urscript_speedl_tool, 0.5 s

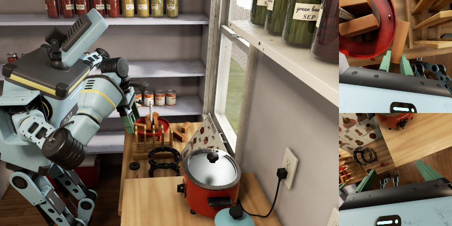R -125 514 924, 26 97 -2, -7 0 -100, 110. L -212 874 1538, 24 97 -6, -27 0 -96, 25. Base. Camera 1004, 0 46 89, 100 -1 0

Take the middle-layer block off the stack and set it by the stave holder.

speedl(in_tool([0.000, 0.000, 0.000, 0.00, 0.00, 0.00]), a=5) # right
rq_move(0) # right
speedl(in_tool([-0.101, -0.005, 0.146, -0.04, -0.01, 0.25]), a=5) # left
rq_move(222) # left
set_base([0.000, 0.000, 0.000])
